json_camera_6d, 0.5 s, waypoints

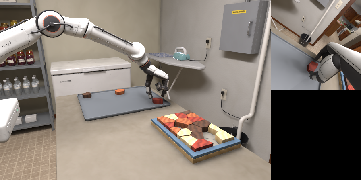R 126 28 1137, 2 95 31, 95 -12 30, 34, tips 21 28 177, 22 105 178, 9 62 105, -14 57 94, -31 56 85. Base. Camera 1283, -2 -95 -32
{"arm": {"position": [0.126, 0.028, 1.137], "rotation": [-0.325, -0.290, 0.900, 0.946, -0.118, 0.303], "gripper": 0.034, "thumb": [0.021, 0.028, 0.177], "index": [0.022, 0.105, 0.178], "middle": [0.009, 0.062, 0.105], "ring": [-0.014, 0.057, 0.094], "little": [-0.031, 0.056, 0.085]}, "base": [0.000, 0.000, 0.000]}

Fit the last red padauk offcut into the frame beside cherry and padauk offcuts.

{"arm": {"position": [0.127, 0.045, 1.143], "rotation": [-0.325, -0.290, 0.900, 0.945, -0.120, 0.303], "gripper": 0.026, "thumb": [0.021, 0.033, 0.177], "index": [0.022, 0.100, 0.178], "middle": [0.009, 0.062, 0.105], "ring": [-0.014, 0.057, 0.094], "little": [-0.030, 0.055, 0.084]}, "base": [0.000, 0.000, 0.000]}
